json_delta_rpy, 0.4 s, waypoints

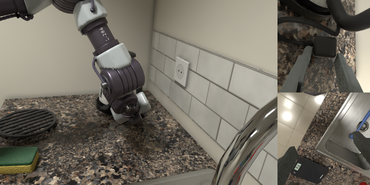R 446 11 303, 0 0 -100, 0 100 0, 104. L 326 730 30, -9 75 -65, 70 51 49, 40. Camera 613 101 409, -39 84 -38, 89 45 7

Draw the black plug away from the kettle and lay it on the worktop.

{"right": {"position": {"x": -0.4, "y": -0.3, "z": 0.2}, "rotation": {"roll": 0.1, "pitch": -0.1, "yaw": 0.0}}, "left": {"position": {"x": 4.0, "y": -24.8, "z": 12.9}, "rotation": {"roll": -5.9, "pitch": 4.5, "yaw": -12.3}, "grip": 0.23}}
